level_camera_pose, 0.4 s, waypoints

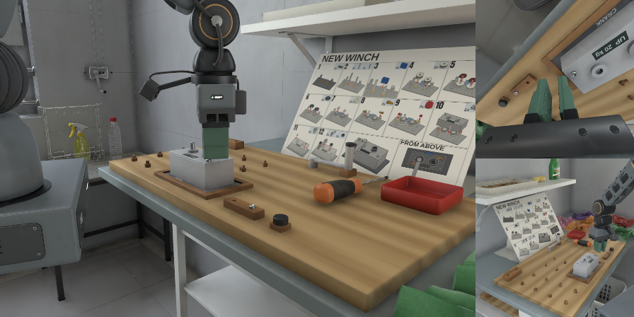R -36 121 559, 0 100 1, -14 -1 99, 14. Camera 219, 0 24 97, 100 0 0
R491530390500600501486499599014

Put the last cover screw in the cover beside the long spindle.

R501536376500600501423500564017
